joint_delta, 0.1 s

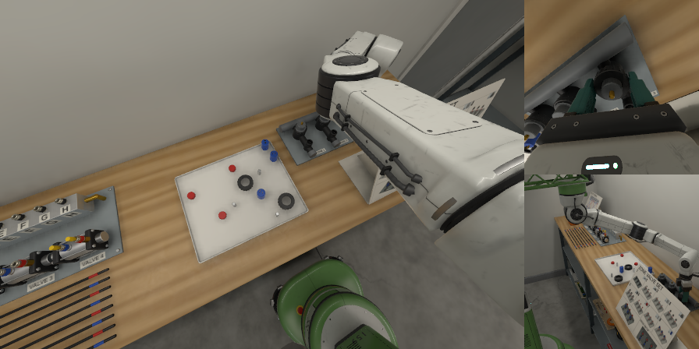R joints 10 66 90 49 -71 -75 144, 784 -386 65, 0 0 -100, -43 -90 0, 60. Torso joints 594. Base. Head -28 68. Camera 492 168 629, 33 -18 -93, -47 -88 0

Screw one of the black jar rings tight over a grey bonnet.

R500500500499500500504510 B500500500 E500499
